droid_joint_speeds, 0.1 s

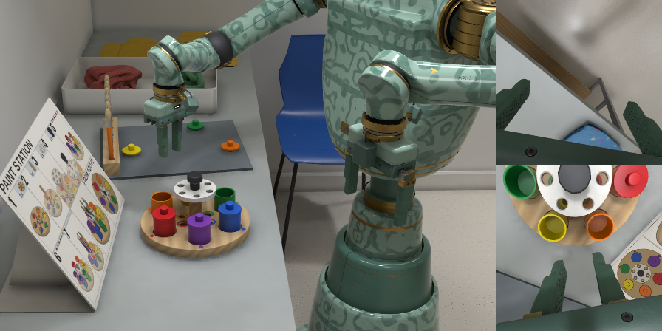R joints 55 26 -49 89 102 -135 165, 507 -184 167, 2 -1 -100, 94 33 2, 32. L joints 96 73 -91 113 125 -109 74, 410 370 272, 1 0 -100, 0 100 0, 110. Torso joints 397. Base. Camera 1136 1109 843, -49 -75 -45, -84 54 1

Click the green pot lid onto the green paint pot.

[-0.42, 0.71, 0.20, 0.67, 0.06, 0.19, -0.39, 0.71, 0.00, 0.00, 0.00, -0.01, 0.00, 0.00, -0.01, 0.00, 0.000, 0.000, 0.000, 0.00]
